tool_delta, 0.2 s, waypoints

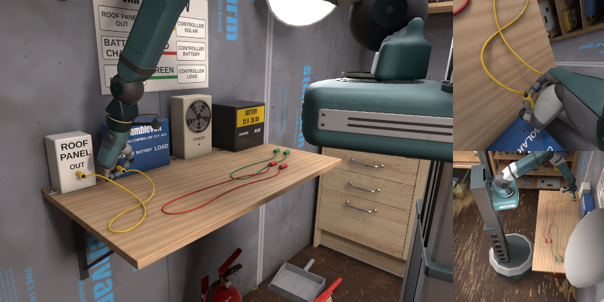R -276 286 800, 3 78 63, -58 53 -62, 3, tips 18 34 106, 18 58 108, 6 45 63. Base. Camera 322, 0 27 96, 100 -1 0

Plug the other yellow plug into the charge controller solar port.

R500495503501500498497t501509496i502490496m500501499 B500500500
